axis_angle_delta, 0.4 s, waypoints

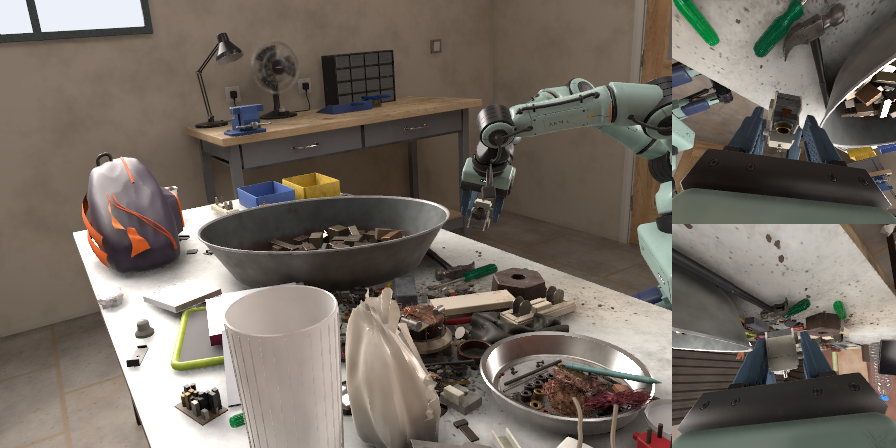R 411 263 116, 19 75 -63, -97 7 -22, 45. L 413 304 129, 15 -44 -88, 97 -8 21, 56. Camera 357 1525 494, 29 -91 -29, -96 -28 -8

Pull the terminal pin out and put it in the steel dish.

right position: 0.0 0.0 0.0; rotation: 0.90 -0.21 0.39 0.1; gripper: 3.6
left position: -0.7 -1.5 4.0; rotation: 0.96 -0.09 0.28 16.0; gripper: 2.8
